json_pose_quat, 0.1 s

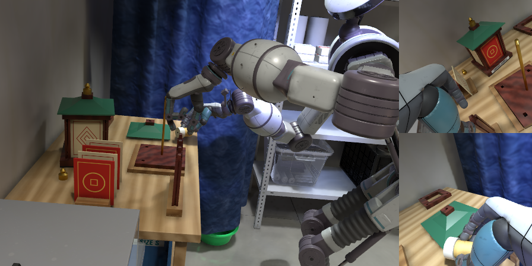R 683 34 850, 45 56 -70, 78 -63 0, 27, tips 22 33 153, 30 79 155, 5 82 155. L 581 422 1008, -1 0 -100, -95 -31 1, 17, tips 21 -32 153, 23 -84 155, 8 -54 93. Base. Camera 232 1475 1410, 25 -90 -35, -95 -30 10
{"right": {"position": [0.683, 0.034, 0.850], "rotation": [0.170, -0.831, -0.398, -0.350], "gripper": 0.027, "thumb": [0.022, 0.033, 0.153], "index": [0.030, 0.079, 0.155], "middle": [0.005, 0.082, 0.155]}, "left": {"position": [0.581, 0.422, 1.008], "rotation": [0.003, 0.811, -0.585, -0.002], "gripper": 0.017, "thumb": [0.021, -0.032, 0.153], "index": [0.023, -0.084, 0.155], "middle": [0.008, -0.054, 0.093]}, "base": [0.000, 0.000, 0.000]}

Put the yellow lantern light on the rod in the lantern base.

{"right": {"position": [0.683, 0.034, 0.866], "rotation": [0.170, -0.831, -0.398, -0.349], "gripper": 0.012, "thumb": [0.023, 0.047, 0.149], "index": [0.029, 0.069, 0.152], "middle": [0.006, 0.075, 0.153]}, "left": {"position": [0.581, 0.423, 1.008], "gripper": 0.016, "index": [0.023, -0.084, 0.154]}}
